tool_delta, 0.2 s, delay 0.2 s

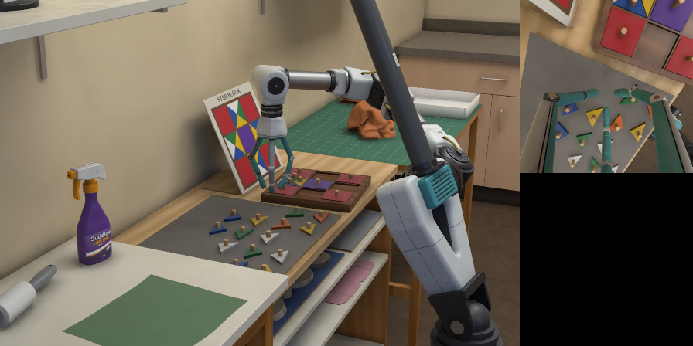R 32 749 2111, 1 100 1, 85 0 -52, 35, tips 0 -24 199, 21 12 199, -21 12 199. Base. Camera 1590, 0 32 95, 100 0 0

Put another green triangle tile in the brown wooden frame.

R392514499500499500501t500500500i500500500m500500500 B500500500
